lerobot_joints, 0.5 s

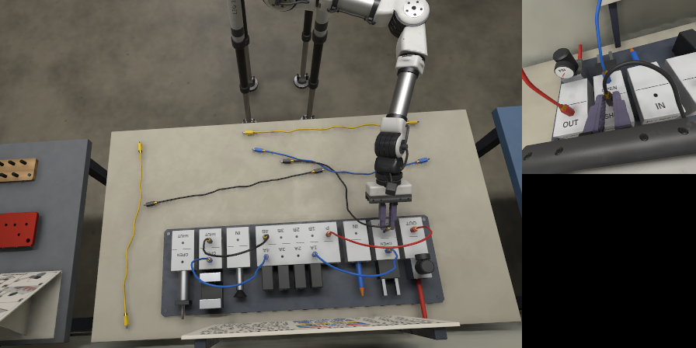R joints -73 90 101 93 125 30 -42, 902 249 92, 82 0 -57, -1 -100 -1, 14. Torso joints 619. Base. Camera 1089 -66 1110, -33 -3 -94, 5 100 -4
{"j1.pos": -73.5, "j2.pos": 90.0, "j3.pos": 101.5, "j4.pos": 93.3, "j5.pos": 125.0, "j6.pos": 29.6, "j7.pos": -41.7, "grip.pos": 12, "t1.pos": 619.2, "forward.pos": 0.0, "left.pos": 0.0, "turn_left.pos": 0.0}

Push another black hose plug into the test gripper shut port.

{"j1.pos": -72.7, "j2.pos": 87.6, "j3.pos": 102.1, "j4.pos": 91.6, "j5.pos": 127.1, "j6.pos": 29.0, "j7.pos": -41.7, "grip.pos": 0, "t1.pos": 619.1, "forward.pos": -0.1, "left.pos": 0.0, "turn_left.pos": 0.0}
